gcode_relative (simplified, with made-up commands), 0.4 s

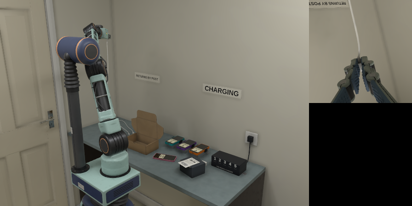R 459 561 822, 82 54 -18, -55 84 0, 7. Base. Camera -721 -988 938, 69 66 -29, 69 -73 -1

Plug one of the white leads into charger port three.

G91 G1 X0.0 Y0.0 Z0.0 A0.0 B0.0 C0.0 S0.5
